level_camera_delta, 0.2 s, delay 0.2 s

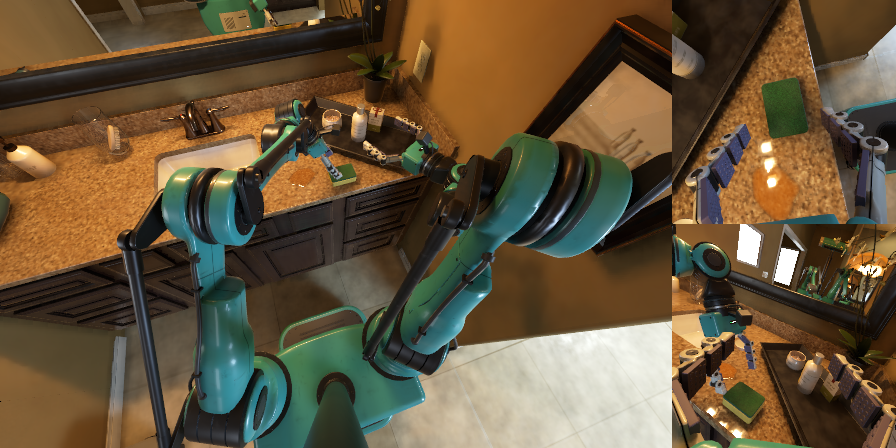R 124 509 565, -68 7 73, 73 -6 68, 116. L -9 680 601, 43 89 14, 31 0 -95, 93. Camera 1662, 0 88 47, 100 0 0

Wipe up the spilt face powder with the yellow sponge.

R500500500500500500500 L505512501500500500496
